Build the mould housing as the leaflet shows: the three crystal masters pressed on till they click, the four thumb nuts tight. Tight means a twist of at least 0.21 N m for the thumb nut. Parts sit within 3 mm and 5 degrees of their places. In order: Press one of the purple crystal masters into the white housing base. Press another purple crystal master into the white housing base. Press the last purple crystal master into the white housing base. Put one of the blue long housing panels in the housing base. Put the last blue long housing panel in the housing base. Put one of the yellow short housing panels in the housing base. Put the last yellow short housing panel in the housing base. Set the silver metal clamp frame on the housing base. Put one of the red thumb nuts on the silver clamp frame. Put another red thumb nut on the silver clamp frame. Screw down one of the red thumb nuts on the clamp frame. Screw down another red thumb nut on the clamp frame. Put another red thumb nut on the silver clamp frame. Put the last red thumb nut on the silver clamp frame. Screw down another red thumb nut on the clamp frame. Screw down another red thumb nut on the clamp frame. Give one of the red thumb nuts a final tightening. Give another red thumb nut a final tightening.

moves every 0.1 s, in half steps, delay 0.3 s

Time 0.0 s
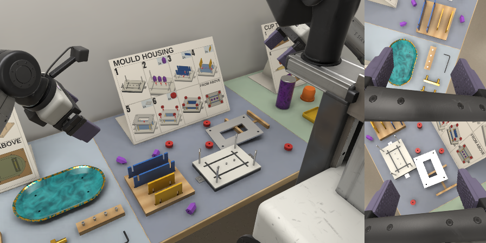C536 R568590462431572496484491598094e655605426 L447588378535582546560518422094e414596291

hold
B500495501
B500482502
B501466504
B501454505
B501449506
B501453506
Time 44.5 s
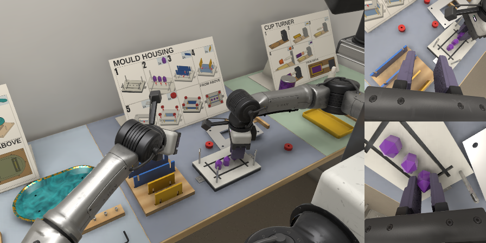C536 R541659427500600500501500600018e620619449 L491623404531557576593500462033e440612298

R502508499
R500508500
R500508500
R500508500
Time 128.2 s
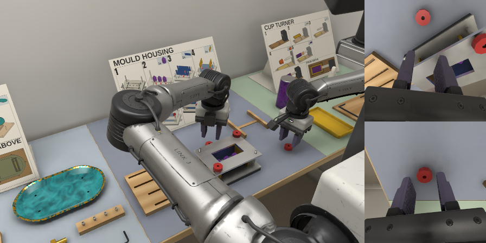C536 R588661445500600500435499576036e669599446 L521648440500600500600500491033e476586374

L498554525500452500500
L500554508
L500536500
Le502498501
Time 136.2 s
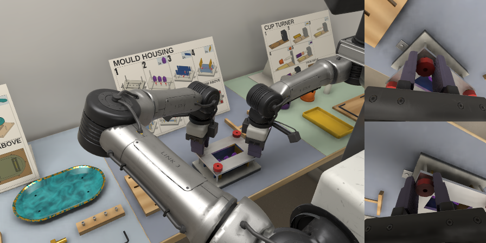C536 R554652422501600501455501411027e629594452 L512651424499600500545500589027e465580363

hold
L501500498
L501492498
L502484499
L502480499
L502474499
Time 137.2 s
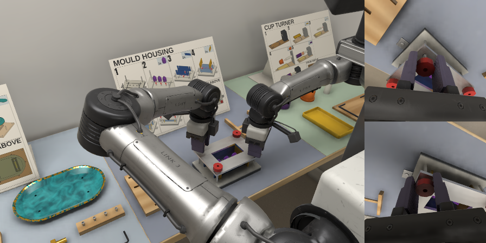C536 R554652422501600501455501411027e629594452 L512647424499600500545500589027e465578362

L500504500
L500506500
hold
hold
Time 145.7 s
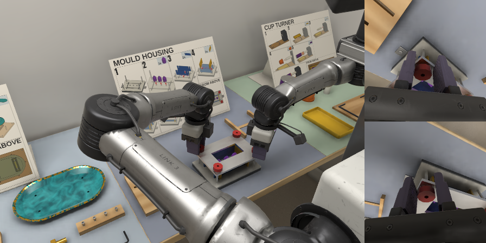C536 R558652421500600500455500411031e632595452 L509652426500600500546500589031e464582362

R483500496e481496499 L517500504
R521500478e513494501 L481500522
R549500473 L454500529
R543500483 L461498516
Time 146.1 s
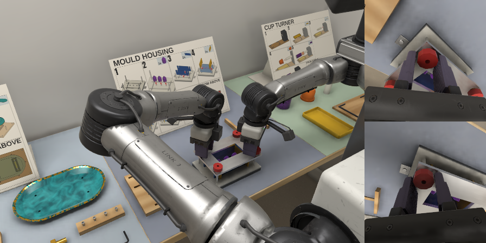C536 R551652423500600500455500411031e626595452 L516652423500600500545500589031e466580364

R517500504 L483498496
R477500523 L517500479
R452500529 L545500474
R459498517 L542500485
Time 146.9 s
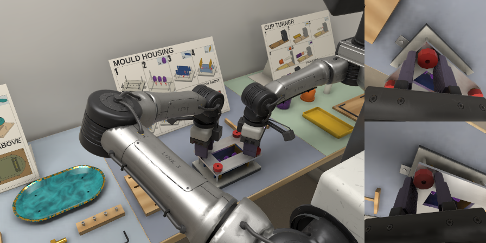C536 R551652423500600500455500411031e626594452 L516652423500600500546500589031e466580363

R521502501 L479498499
R481500522 L518500481
R454500529 L545500474
R456500520 L541500483
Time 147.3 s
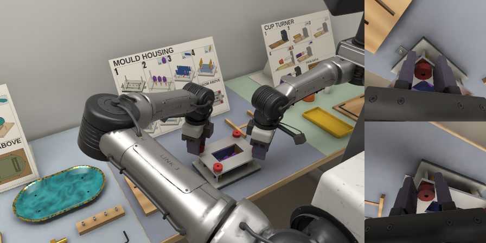C536 R558652421500600500456500410032e632595452 L509652425500600500545500589032e464582362

R479500499 L519500503
R519500478 L483500521
R548500471 L456500528
R541500473e530494503 L461500525
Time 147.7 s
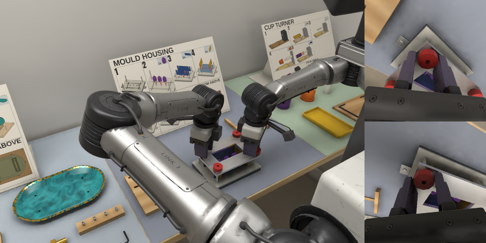C536 R551652423500600500455500411031e626595452 L515652423500600500545500589031e466581363

R517500485e508492500
R502500493 L494498508
L496498507
R497500497498502501500 L500498506502504499500
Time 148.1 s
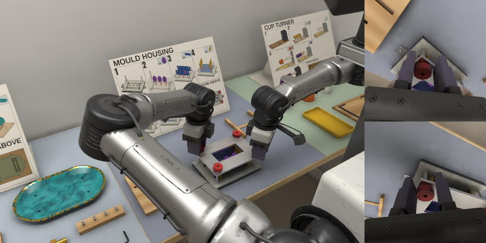C536 R558652420500600501455501411031e631594452 L510652426500600500546500589032e465582363

R491502504498518501500 L508500498502528499500
R482504511498536501500 L516502490502556499500e500498500
R483502513500544500500 L515502488500570500500
R490500509500542500489 L510500491500568500489
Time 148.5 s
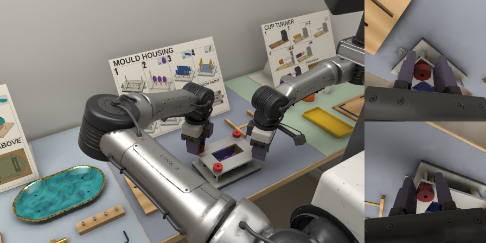C536 R557652420500600500450500414031e631594452 L510652426500600500553500585031e464582362

R497500503500526500500 L505500497500542500500
hold
R500500500 L500500500
hold
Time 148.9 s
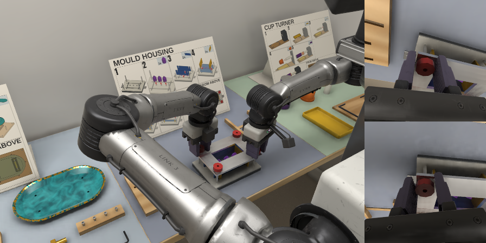C536 R554652422500600500428500431031e629595452 L512652424500600500584500554030e464583362

hold
R498500501501508502500 L500500500500508500500
R498500501501544502500 L500500500500544500500
R500500500500584500500 L500500500500586500500
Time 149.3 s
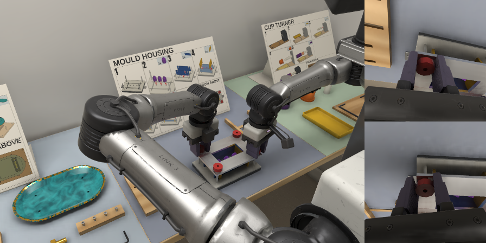C536 R555652422500600500428500431027e629595452 L512652424500600500584500553027e464583362

R500500500498604501500e498498499 L500500500500606500500
R499500498498604501500 L500500500500602500500
R499500498500568500500 L500500500500566500500
hold
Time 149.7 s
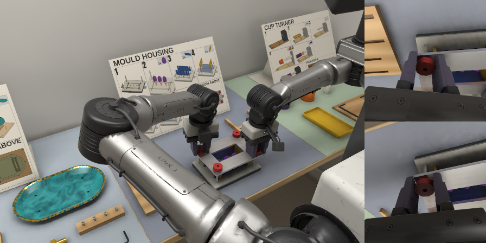C536 R555652422500600500403500474028e630595452 L512652425500600500600500506027e464584362

hold
R498500501500502500504 L500500500500502500500
hold
hold
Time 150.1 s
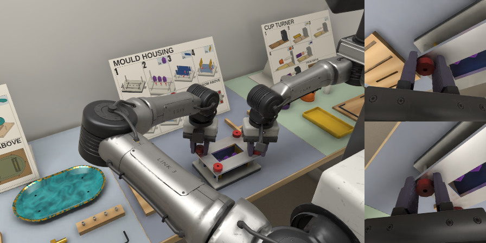C536 R555652422500600500400500504027e630595452 L512652425500600500597500477027e463585362

R498500501501538502500 L500500500500540500500
R498500501501570502500 L500500500500572500500
R498500499500556500500 L499500498500556500500
Le502498501
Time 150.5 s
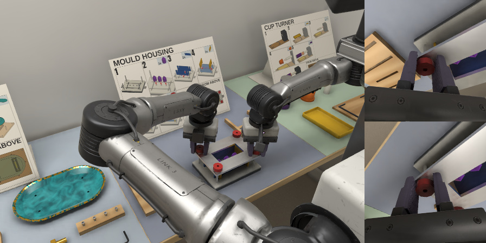C536 R555652422500600500401500514027e630595452 L512652425500600500594500467027e463586362

hold
L499500498500502500504
R499500498500500500500
hold
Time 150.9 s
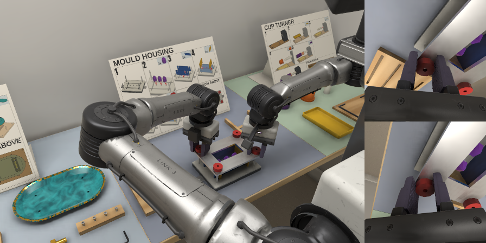C536 R555652422500600500407500537027e630596452 L512652425500600500584500445026e463586362

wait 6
R499500498500500500510 L499500498500502500510
R499500498500500500509
hold
hold
hold
hold
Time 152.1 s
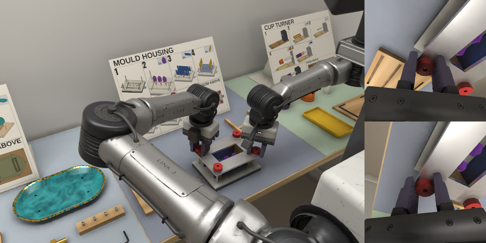C536 R555652422500600500407500537034e630596452 L512652425500600500583500445026e463586362

hold
R503486505500502500500 L497486497
R507466511500506500500 L491466490500502500500
R526466535499516502500 L471466468500510500500
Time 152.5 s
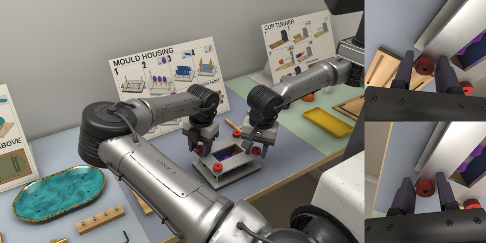C536 R555652422500600500407500537036e630596452 L512652424500600500583500444036e463586362

R552482565498528501500 L447482439500520500500
R568496586500538500500 L435496416500528500500
R567500592500544500500 L434500405498534501500
R523502575500552500500e536498495 L476502424498540501500e467496438
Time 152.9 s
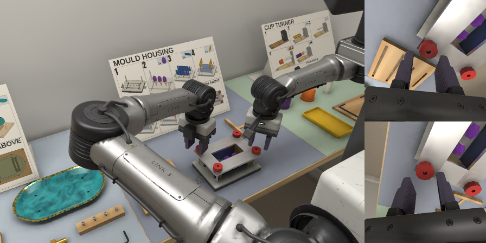C536 R560647430499600500412499548036e639593452 L506647417500600501579501438036e457583354

R459502548500560500500e460496504 L542502456498546501500
R409502517502556499500e409494509 L588504490498544501500
R393504495502546499500 L604504510500534500500
R404504481500534500500 L593504515500524500500
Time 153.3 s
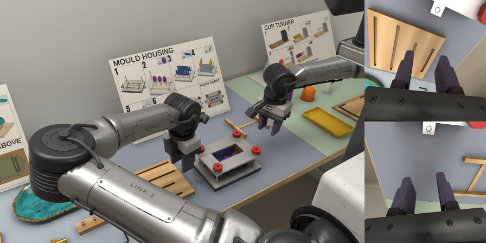C536 R565647445499600500437500577036e646593452 L502647402500600500558500418036e450582342

R427504482500524500500 L571504512500518500500
R454502489500514500500 L541502508499510498500
R480500495 L517500504499504498500
R495500497
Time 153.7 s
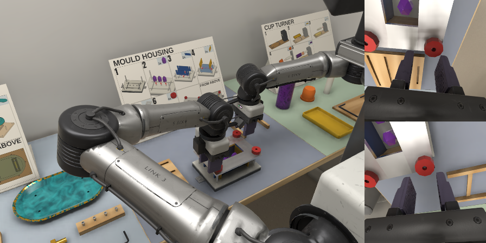C536 R546648443500600500460500592036e627594452 L521648404499600500540501408036e459582355

hold
R499500498500500500497 L500500500500500500496
R499506498500504500500 L500506500500508500500
R499514498502508499500 L501516498500520500500
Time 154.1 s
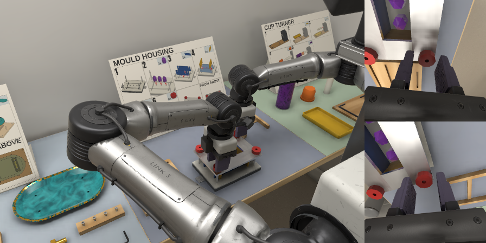C536 R543648442500600500462500593036e624594452 L524648405500600500538500407036e460583357

R499522496502512499500 L503522495500528500500
R499522496500514500486 L501522498500530500487
R500516500500512500500 L500516500500522500500
L498510501500510500500
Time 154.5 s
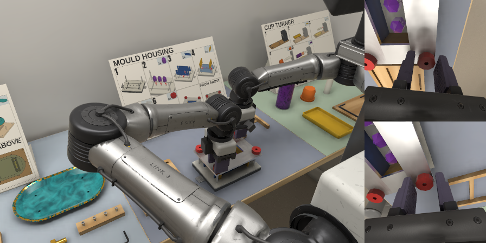C536 R543650442500600501468499595033e623595452 L524650404500600500526500403032e460585357

hold
L498508501500502500493
R502510499500516500500 L498508501500516500504
R500510500500540500500 L498508501500540500500e500498500
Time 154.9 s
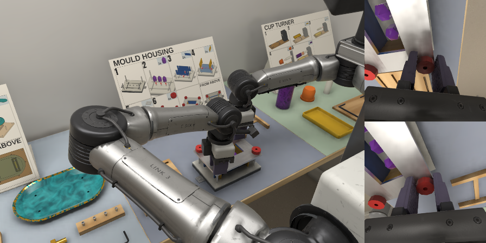C536 R543651442500600501472499596027e623595452 L524651404500600500516500401026e460585358

R502510499500556500500 L498508501500556500500
R502508499500560500500 L498508501501560502500
R502508499500544500500 L498506501501546502500
R502506499500522500500
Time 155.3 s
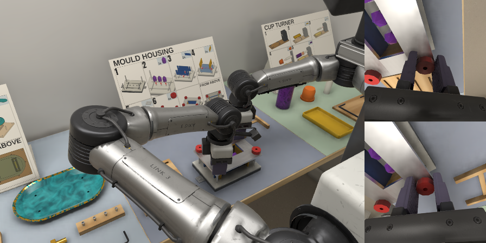C536 R543652442500600501496499600027e623596452 L524652404500600500493500400027e460585358

hold
hold
hold
R502506499500504500504
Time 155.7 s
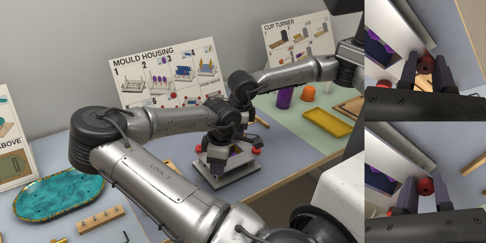C536 R543652442500600501514499599027e623596452 L524652404500600500473500404026e460586358

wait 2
L500504500500540500500
L500504500500572500500
L500504500500556500500
L500502500500522500500
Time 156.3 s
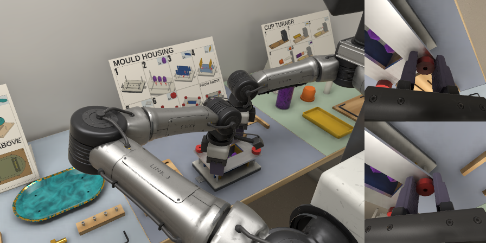C536 R543652442500600501515499599027e623596452 L524652404500600500464500407027e460586358

L500502500500506500500
hold
L502502499500502500510
L502502499500500500505
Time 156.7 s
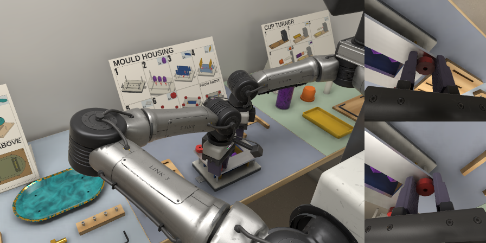C536 R543652442500600501515499599027e623596452 L524652404500600500442500419027e459587358

hold
hold
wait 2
L500500500500496500500
L500500500500478500500e502492501
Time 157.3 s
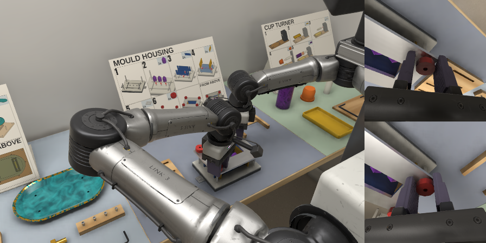C536 R543652442500600501515499599027e623596452 L524652404500600500442500419032e459587358

L499500498500458500500
L499500498500448500500
L499502498500446500500
L500500500500446500500
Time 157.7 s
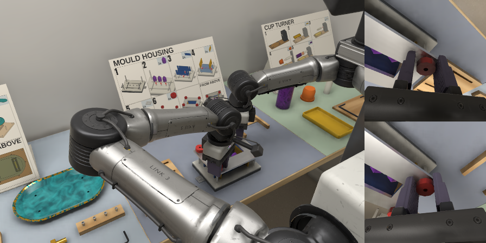C536 R543652442500600501515499599027e623596452 L524652404500600500451500413032e460586358

L500500500500446500500
L502500499500446500500
L501500498500446500500e502494501
L499500498500446500500
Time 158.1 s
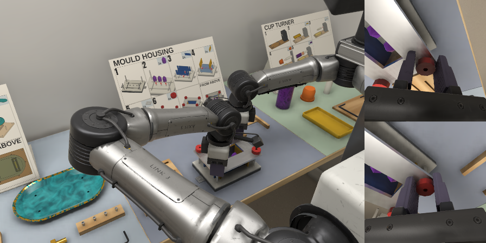C536 R543652442500600501516499599027e623596452 L524652404500600500490500401032e460586358

L502500501500450500500
L514500507500468500500
L521498511
L490498501
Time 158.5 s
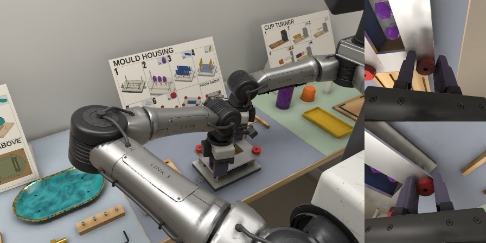C536 R543652442500600501516499599027e623596452 L524652404500600500534500406032e460585358

L457500484
L459500478
L487500483e493492487
L529500501
